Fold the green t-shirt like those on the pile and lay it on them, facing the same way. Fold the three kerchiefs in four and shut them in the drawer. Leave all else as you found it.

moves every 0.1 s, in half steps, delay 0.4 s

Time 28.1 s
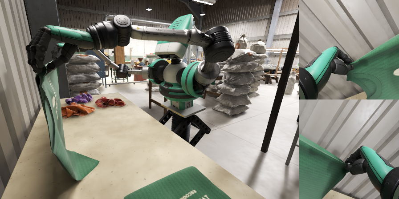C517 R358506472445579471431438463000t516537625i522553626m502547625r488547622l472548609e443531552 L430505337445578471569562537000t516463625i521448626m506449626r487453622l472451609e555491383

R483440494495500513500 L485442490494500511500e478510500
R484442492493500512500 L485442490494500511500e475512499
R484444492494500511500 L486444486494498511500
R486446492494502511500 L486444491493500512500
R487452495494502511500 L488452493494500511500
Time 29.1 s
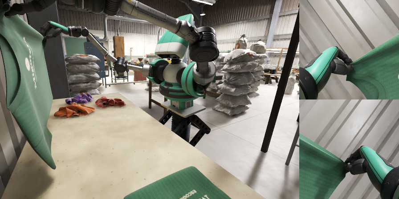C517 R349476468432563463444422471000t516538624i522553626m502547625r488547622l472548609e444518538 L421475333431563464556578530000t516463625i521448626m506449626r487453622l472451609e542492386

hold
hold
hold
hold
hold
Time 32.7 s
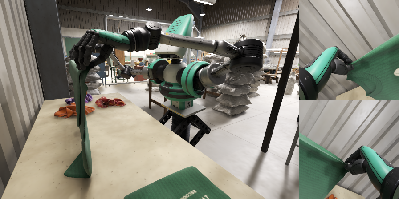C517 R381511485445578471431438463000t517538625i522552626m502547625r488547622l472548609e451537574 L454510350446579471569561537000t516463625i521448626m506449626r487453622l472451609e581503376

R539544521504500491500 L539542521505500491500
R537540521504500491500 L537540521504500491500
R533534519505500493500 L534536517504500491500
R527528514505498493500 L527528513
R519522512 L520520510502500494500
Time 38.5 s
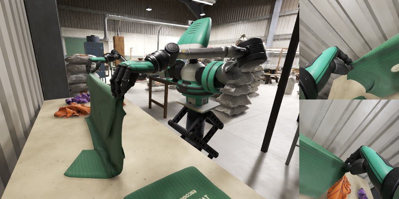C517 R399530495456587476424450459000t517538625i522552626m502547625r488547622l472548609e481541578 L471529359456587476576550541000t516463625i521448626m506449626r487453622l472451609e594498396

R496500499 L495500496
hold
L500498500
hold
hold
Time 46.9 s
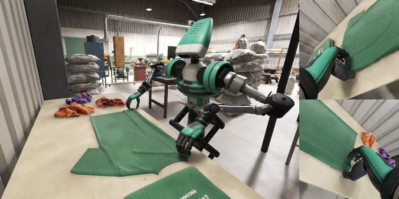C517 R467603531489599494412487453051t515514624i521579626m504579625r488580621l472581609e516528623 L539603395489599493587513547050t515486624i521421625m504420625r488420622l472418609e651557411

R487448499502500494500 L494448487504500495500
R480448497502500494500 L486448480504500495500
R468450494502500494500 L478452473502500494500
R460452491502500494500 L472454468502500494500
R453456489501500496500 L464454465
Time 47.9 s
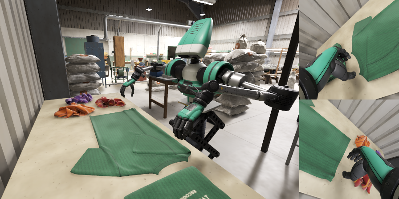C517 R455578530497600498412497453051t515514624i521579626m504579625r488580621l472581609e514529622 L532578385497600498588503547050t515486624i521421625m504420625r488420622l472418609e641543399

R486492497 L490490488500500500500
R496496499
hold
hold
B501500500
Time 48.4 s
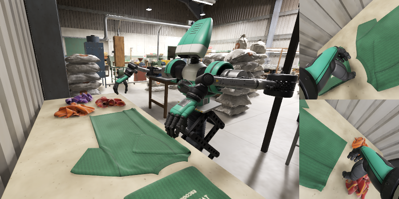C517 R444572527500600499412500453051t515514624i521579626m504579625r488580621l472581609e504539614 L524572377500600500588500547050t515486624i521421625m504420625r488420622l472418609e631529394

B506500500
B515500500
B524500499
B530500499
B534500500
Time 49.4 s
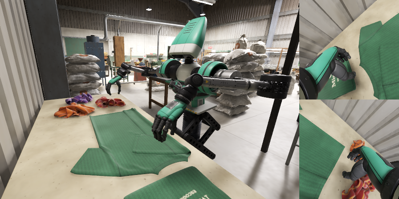C517 R429572519500600500412500453051t515514624i521579626m504579625r488580621l472581609e489540606 L508572369500600500588500547050t515486624i521421625m504420625r488420622l472418609e616528385

hold
R505496504500500500500 L505496504
hold
hold
hold
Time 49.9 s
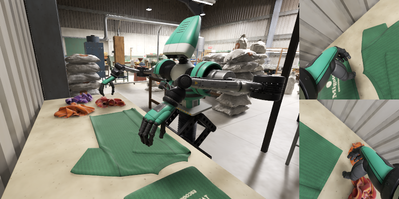C517 R421572515500600500412500453051t515514624i521579626m504579625r488580621l472581609e482540602 L501572365500600500588500547050t515486624i521421625m504420625r488420622l472418609e608528381

hold
hold
hold
L501500498
L503500493500498500500
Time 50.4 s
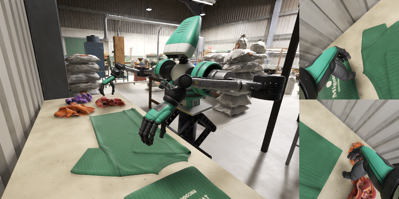C517 R421572515500600500412500453051t515514624i521579626m504579625r488580621l472581609e482540602 L501572365500600500588500547050t515486624i521421625m504420625r488420622l472418609e608528381

L508500484502494501500
L513498473501490503500
L518500464503488503500
L520504458505484504500
L522508453505482504500
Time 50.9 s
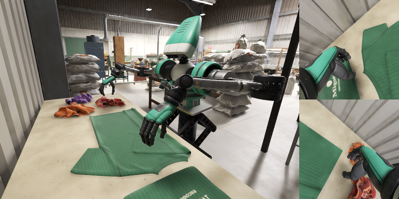C517 R422572515500600500412500453051t515514624i521579626m504579625r488580621l472581609e482540602 L501572364500600500588500548050t515486624i521421625m504420625r488420622l472418609e608528381

Re501500498 L526510448507480505500e511532506
L526514448509480505500e508544507
L522520453509480505500e502544505
L519530456511480504500e499542504
L512538462515480506500e490548503
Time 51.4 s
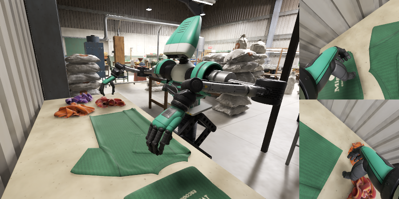C517 R422572515500600500412500453051t515514624i521579626m504579625r488580621l472581609e482540602 L507573352495600505579501561050t515486624i521421625m504420625r488420622l472418609e612535383

L499540470515482506500e481556504
L487540478515486506500e471552502
L474544490516490504500e461550500
L460544500516492504500e451548499
L445540509516496502500e443542498
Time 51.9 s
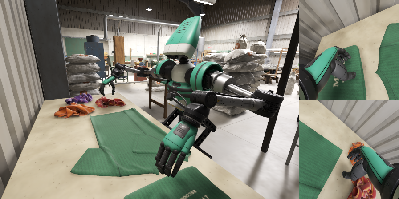C517 R422571515500600500412500453051t515514624i521579626m504579625r488580621l472581609e482540602 L510581341488598516567496574050t515486624i521421625m504420625r488420622l472418609e610548384

L433532519515500501500e435534497
L422522526511504500500e429526496
L414518536507506498500e424518497
L407516542503510497500r500496501e422510498
L401510546499516497500e418502501
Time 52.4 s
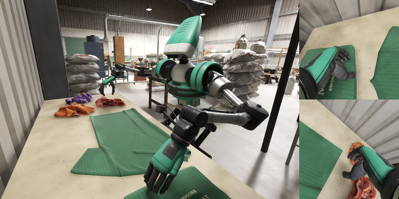C517 R422572515500600500412500453051t515514624i521579626m504579625r488580621l472581609e482540602 L500591341485595529563487577050t515486624i521421625m504420625r488421621l472418609e599558384

L398498549491520496500e417496505
L398486553484524498500e418488507
L404478556479526499500r500501500e422482509
L412472552477524498500e430476510
L423472546475520497500e438474511
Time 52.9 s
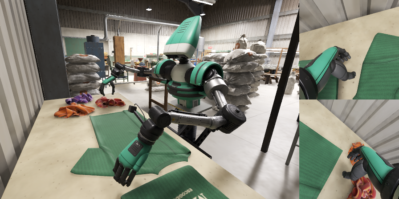C517 R422572515500600500412500453051t515514624i521579626m504579625r488580621l472581609e482540602 L472594353492595531571484568050t515486624i521421625m504421625r488420622l473418609e573561384

L435468537477518500500e446474512
L445468533478516500500e455476511
L458472527483514500500e464478510
L469478520485510499500e473484509
L480484514489506500500e483488506
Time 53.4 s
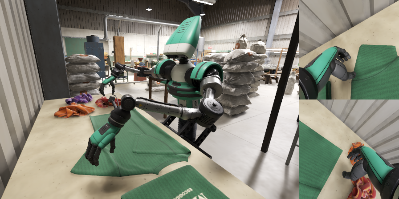C517 R422572515500600500412500453051t515514624i521579626m504579625r488580621l472581609e482540602 L450587366499599512584495554050t515486624i521421625m504421625r488420622l473418609e554555387

L491492507e493494502
hold
L500500500
hold
hold
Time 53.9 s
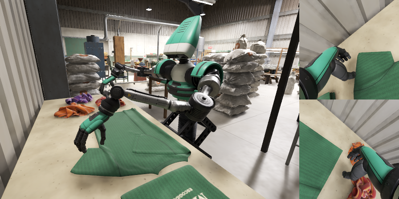C517 R422572515500600500412500453051t515514624i521579626m504579625r488580621l472581609e482540602 L443582370500600500588500547050t515486624i521421625m504421625r488420622l473418609e548551389

R492504493t500504500i500496500m500496500r500496500l500496500 L496504500t500496500i500504500m500504500r500504500l500504500
R483510483t500510500i500490500m500491500r500491500l500495500 L491508501t500495500i500505500m500505500r500505500l500505500
R475518476t500505500i500497500m500499500r500494500l500495500 L487514501t500495500i500505500m500505500r500505500l500505500
R468524471t501517497i500492498m500496499r500494500l500494500 L485516501t500499500i500501500m500501500r500504500l500504500
R463530467t500502500i500496500m500496500 L482520502t501492499i500504500m500502500
R464534465t500502500m500495500r500497500l500496500 L480524503t500499500i500502500m500502500
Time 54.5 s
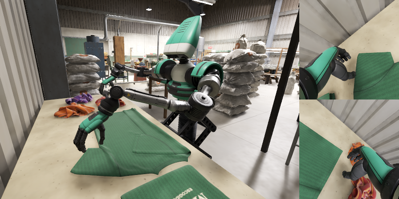C517 R420573514500600500412500453043t515518624i521575626m504575625r488576621l472578609e480542600 L441583370500600500588500547044t515483624i521424625m504424625r488423622l473421609e546551389

R467536464i500501500m500501500 L480526501t500494499i500504499
R468538466t501514497i500493498m500497499 L482528502t500501500i501500500
R471540470t500500501i501500500m500498500 L484530503i500499500
R473542470t500504499i500497500m500498500 L487530501
R476546472t499492502i500503501m500500501 L487530501
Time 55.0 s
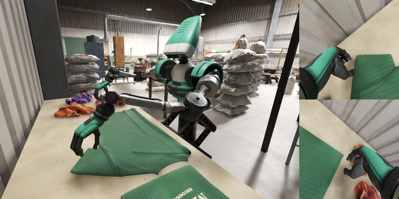C517 R411581505501600500412500453030t515525624i521569625m504571625r488570621l472572609e473550589 L436589371500600500588500547034t515478624i521428625m504427625r488427622l473425609e542552393

R478546473 L487532501
R481546476 L489532502
R484544481i500501500 L494530500
R489536485 L494524500
R493526491 L496516500
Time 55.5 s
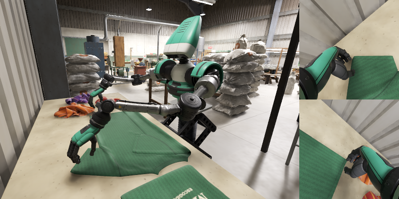C517 R403593497501600500412500453027t515527624i521567625m504569625r488569621l472571609e470557580 L432597371500600500588500547035t515478624i521427625m504428625r488427622l473425609e538554396

R498514495 L497508501
hold
hold
hold
hold
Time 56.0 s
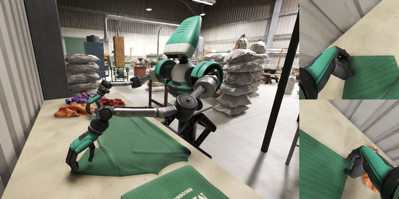C517 R400602493500600500412500453029t515525625i521568625m504569626r488569621l472571609e469560576 L430603371500600500588500547035t515478624i521427625m504428625r488427622l473425609e536555399

R500504500 L500504500
R500510500 L500508500
R500518500 L500514500
R497520501 L500518500
R497522501 L500520500
R498522499 L500520500
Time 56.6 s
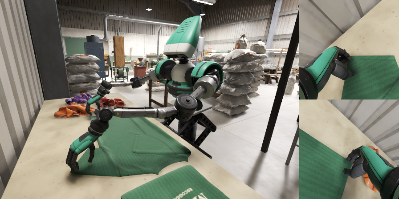C517 R400603493500600500412500453029t515525625i521568625m504569626r488569621l472571609e469561576 L430604371500600500588500547035t515478624i521427625m504428625r488427622l473425609e536556399

R500518500 L501516498
R500514500 L501516498
hold
R498508499 Lt500500501
Ri500501501
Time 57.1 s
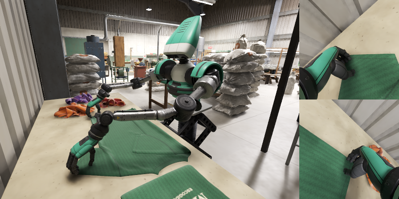C517 R400608493500600499412500453029t515525625i521568625m504569625r488569621l472571609e470563575 L430608371499600500588501547035t515478624i521428625m504428625r488427622l473425609e535557400

Li501500501
Lt500501500m500499501
Rt500504500i500497500m500497500r500498500l501497500 Lt500497500i500501501m500502501r500503500l500503500
R500508500t500506500i500494500m500495500r500496500l500495500 L502518501t500495500i500506500m500505500r500505500l500505500
R504508501i500493500m500495500r500496500l500495500 L506518502i500506500m500505500l500505500
R503508503t500506500i500493500m500495500r500496500l500495500 L507518503t500494500i500507500m500505500r500505500l500505500
R503508503t501506500i500493500m500495500r500496500l500495500 L508518501t501494500i500507500m500505500r500505500l500505500
R504508501t500506500i500493500m500495500r500496500l500495500 L508518501t501494500i500507500m500505500r500505500l500505500
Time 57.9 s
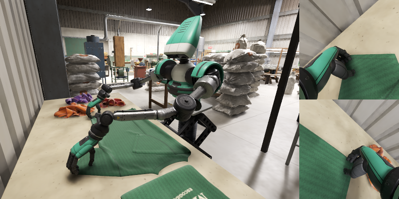C517 R400609493500600499412499453028t515525625i521567626m504568625r488569621l472571609e470563575 L430608371499600500588501547035t515478625i521429626m504429625r488428622l473426609e535557401

R504508501t500506499i500493499m500495500r500496500l500495500 L508518501t501494500i500507500m500505500r500505500l500505500
R503508503t500507499i500492499m500495500r500495500l500495500 L508518501t500494499i500507499m500505500r500505500l500505500
R505508504t501507499i500493499m500495500r500495500l500494500e501494509 L508518501t500494499i500508499m500505500r500505500l500505500
R503508503i500494499m500495500r500495500l501494500 L508518501t500494500i500507500m500505500r500505500l500505500
R501508503t500506500m500495500r500495500l501494500 L508516501i500505500m500505500r500505500l500505500
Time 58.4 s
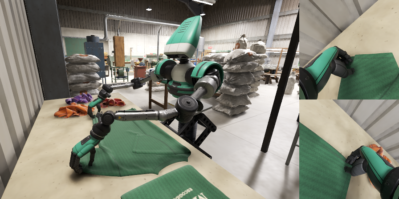C517 R401609494500600499412499453010t514533625i521556626m504559625r488562621l472561609e471563577 L431608372498600500588501547019t515471625i521438626m504437625r488437622l472435609e537558399

R502508501t500502500i500498499m500495500r500495500l500494500 L507518503t500495500i500506499m500505500r500505500l500505500
Rm500494499r500495500 L507518503t500494499i500507498m500505500r500505500l500505500
Rt500504499i499497499m500496499r500495500 Lt500494500m500505500r500505500l500505500
Rt502521493i499490496m500496497r500495500 L504516500i500501500m500505500r500505500l500506500
Rt504534485i498483492m500493495 Lt501499500m500505500r500505500
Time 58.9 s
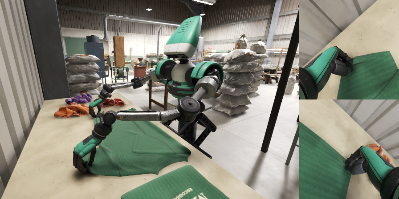C517 R402609495499600499412499453000t515537625i522551626m504553626r488554622l472553609e471562578 L433608373498600500588501547003t515465625i521447626m504445625r488445622l472443609e539559398

Rt506544477i497477489m501490494 Lt502484494i499510497m500505498
Lt504469486i498518492m501508495
Lt506459477i497524488m501511493
hold
hold
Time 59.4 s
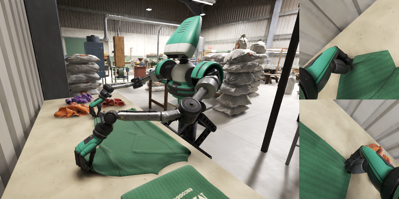C517 R403609495500600499412499453000t515538625i521550626m504549624r488547622l472549609e471562578 L433608373499600500588501547000t514462625i522448626m504450626r488452622l472451609e539559397

Lm497511494
hold
hold
hold
hold
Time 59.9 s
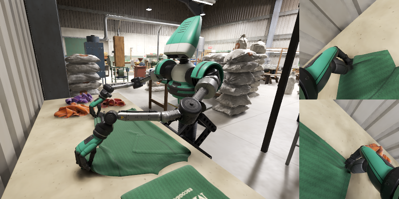C517 R403609495500600499412499453000t515540625i522551626m505550625r488547622l472549609e471562578 L434608373499600500588501547000t515460625i522449626m508450625r488453622l472451609e540559397

hold
R500502500502500501500 L503504497
R500496500499500502500 L505490498500502496500
R501488503499500504500 L506470500e507484488
R504478506498500506500 L507452503
R507474505497500507500 L513444505500502500500
R509474505495500507500 L516444508503502499500
R509476505495500507500 L522444510503502499500
R508478507495500507500 L531446514501502498500
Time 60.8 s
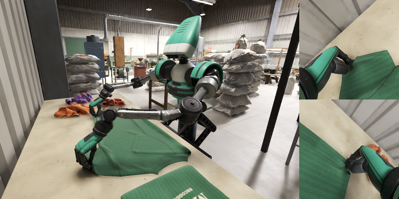C517 R403606495497600499412497453000t515540625i522551626m505550625r488547622l472549609e472561580 L435602373501600500589500546000t515460625i522449626m508450625r488453622l472451609e541557395

R510480508497500507500 L539452517501502498500
R512482507497500507500 L543456521501504498500
R514484509495500507500 L545462523
R514486509495500507500 L545468523501502496500
R514488509495500507500 L548472527503502497500e538490480
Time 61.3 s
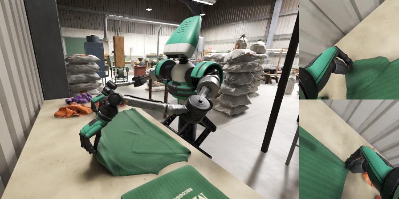C517 R405600497490599495412489454000t515540625i522551626m505550625r488547622l472549609e474559585 L442588377501600500589499545000t515460625i522449626m508450625r488453622l472451609e547554390

R516490508497500507500 L550476527
R516490508497500507500 L554478527501502498500
R516490508496498505500 L555480529
R518494509496498505500 L555484529501502496500
R517494511497500507500 L555488529503504497500
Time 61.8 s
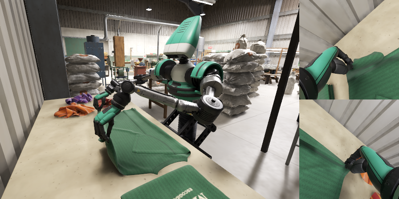C517 R408596499483598491413481454000t515540625i522551626m505550625r488547622l472549609e477556591 L455579383502600501590498543000t514460625i522448626m508450625r488453622l472451609e558552384

R515498510497500507500 L555494529
R516500508495500507500 L555500529501502498500
R518502509495500507500 L555504529501502498500
R518504509498500506500 L555508529501502496500
R515504510498500506500 L554512531501502496500
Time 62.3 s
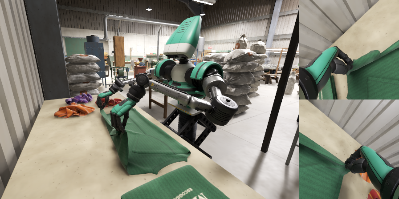C517 R413594501477597488415474454000t515540625i522551626m505550625r488547622l472549609e480553596 L470575391503600502591496541000t515460624i522448626m508450625r488453622l472451609e570551380

R516506508495500507500 L554516531e549480495
R516506508495500507500 L553518529501502498500e553480496
R516506508495500507500 L552518526503504499500
R516508508497500507500 L550522527
R514510508497500507500 L546526526501502498500
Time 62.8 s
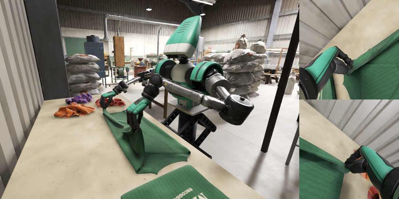C517 R417595503471594485417467456000t515540625i522551626m505550625r488547622l472549609e484550601 L485578399505600502592495539000t514460624i522448626m508450626r488453622l472451609e583549379

R512514507495500507500 L545536523501502496500
R512518509495500509500 L543544523501504496500
R512520507496500509500 L535548520
R511520504497500507500 L528550515501502498500
R507520503495500507500 L522550510501502498500
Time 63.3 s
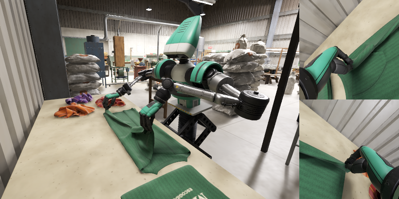C517 R421597505465592481419461457000t515540625i522551626m505550625r488547622l472549609e486548604 L497584406506600502593494537000t515460624i522448626m508450626r488453622l472451609e594545379

R504518501495500507500 L514548508501502498500
R504516501495500507500 L509540504501502498500
R504512501 L506530502
R502506501499500502500 L502516501
L500506500
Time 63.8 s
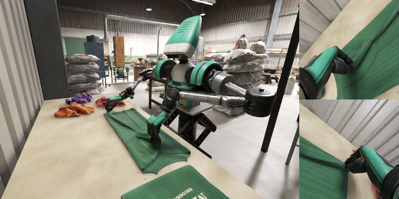C517 R423603506458588478422452459000t515540625i522551626m505550625r488547622l472549609e488548606 L506598410508600503593492535000t515460624i522448626m508450626r488453622l472451609e602543380

hold
hold
hold
hold
hold
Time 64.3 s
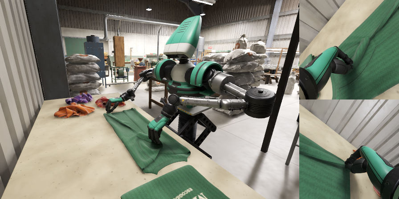C517 R423605507456587477423450459000t515540625i522551626m505550625r488547622l472549609e489549606 L506603411508600503593491534000t515459624i522448626m508449626r488453622l472451609e603544381

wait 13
R498500499 L498502499
L496504499
R498502499 L495504496
R498502499 L495504496
R498502499 L496504499
L496506499
R498500499
hold
hold
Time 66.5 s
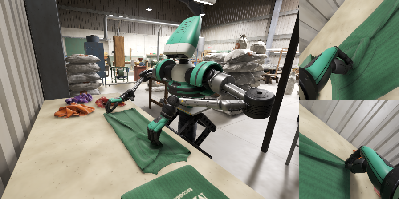C517 R423605506456587477423450459000t515540625i522551626m505550625r488547622l472549609e489550605 L505604410508600503593491534000t515459624i522448626m508449626r488453622l472451609e602545381

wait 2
Rt505536481i497480491m499493496r500503500l500502500 Lt505466481i497521490m497510494r499497500l500498500
Rt502515492i499497497m499505499r500508500l498510501 Lt502487493i499504497m497498498r499489501l498491501
Rt500488499i499516500m499515500r499526502l499521501 Lt500513500i499485500m497483500r499479502l498479501
Rt500477501i499521500m500519501r499528501l500522500 Lt500523501i499479500m499478501r500480500l500478500
Rt501474501i499521499m500516500r500518499 Lt501526501i499479499m499480500r501487499
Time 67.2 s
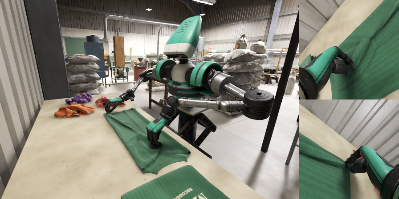C517 R422605506456587477423450459000t515540625i522551626m505550625r488547622l472549609e489550605 L505604410508600503593491534000t515459624i522448626m508449626r488453622l472451609e602545381

Rt500486500i500512499m500512500l501508499 Lt500514500i500488499m500490499r501492498l501492499
Rt500496499i500504499m500506500l501504499 Lt500504500i500496499m500497499r500494499l501495499
Rt500501500 Lt500499500
Ri500499500 Li500501500
Lt500499500
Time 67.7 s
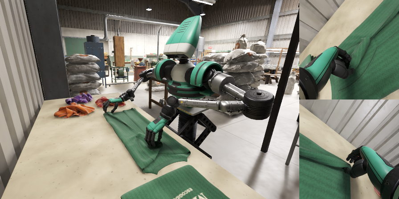C517 R422605506456587477423450459037t515520625i521573625m504570625r487575622l471573610e489550605 L505604410508600503593491534038t515480624i521427625m504426625r487431622l472427610e602545381

hold
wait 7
R504498501 L502494501
R511492506 L506486502
R515484510 L509476505
R521478512 L511468506
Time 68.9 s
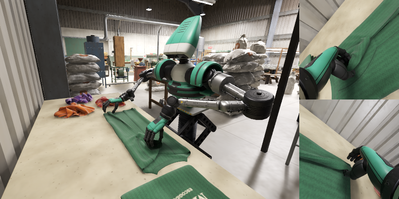C517 R422605506456587476423450459040t515519624i521574625m504574625r487575621l472576609e489550605 L505604410508600503593491534040t515481624i521426625m504425625r487425621l472423609e602545381

R518474509503498499500 L509464505500502500500
R507470505505494491500 L503462503500506500500
R499468504510492485500 L498460506500510500500
R494466504511490483500 L495462507500514500500
R493464508512490481500 L494462511500514500500
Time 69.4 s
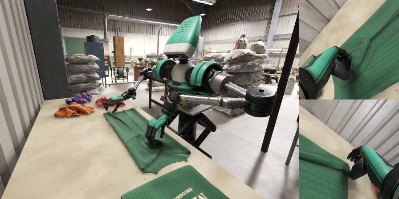C517 R427601508456587477424451459040t515519624i521574625m504574625r487575621l472576609e490543608 L507598411508600503594491534040t515481624i521426625m504425625r487425621l472423609e603542381

R491462512514488480500 L492464516500514500500
R492464510512488481500 L491466518500514500500
R492466510511490483500 L489472517500512500500
R492472510510492485500 L490478515501510498500
R493478508507494488500 L492482514501508498500
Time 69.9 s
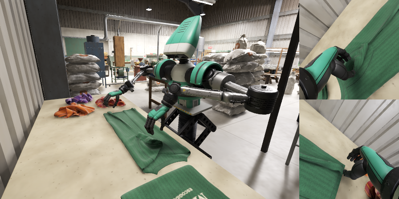C517 R426593510471594482421466449040t515519624i521574625m504575625r487575621l472576609e490536609 L506589413508600502597492524040t515481624i521426625m504425625r487425621l472423609e603540380

R496486505505496493500 L496488511500506500500
R499492502
R502498501501498498500
hold
hold
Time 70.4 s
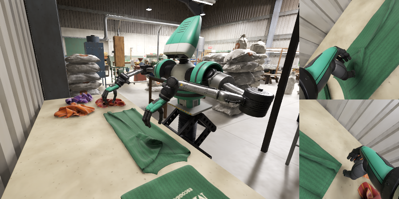C517 R424585513486598489422482440040t515519624i521574625m504575625r487575621l472576609e489534608 L504582417509600501599491514040t515481624i521426625m504425625r487425621l472423609e598543379

hold
R497500492503502497500 L491500495503494499500
R496500483505502493500 L483500489504488495500
R497500475509500488500 L473502486503484493500
R496502471512500485500 L470504484504480491500e452522497
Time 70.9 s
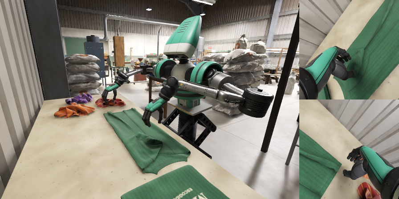C517 R424585513487599489423483439040t515519624i521574625m504575625r487575621l472576609e489534608 L504582418509600501599491514040t515481624i521426625m504425625r487425621l472423609e598543379

R496504466513500483500e458556448 L468508483506476489500
R498506465515500482500 L468510483507474488500
R501506468515500482500 L470514484505474487500
R502510471516500480500 L474516484504472489500
R501512475516500480500 L477516487506472489500
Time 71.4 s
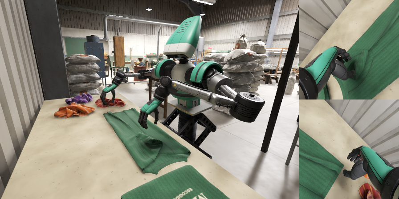C517 R424586507498600498421497439040t515519624i521574625m504575625r487575621l472576609e481548599 L497583414515599507594483529040t515481624i521426625m504425625r487425621l472423609e587548379

R502512477515500482500 L480518490507474488500
R501514481515500482500 L484520492507474488500
R501516485514500480500 L488522493504472489500
R500516489513500482500 L493524495504474489500
R500520494515500484500 L494526498506476489500
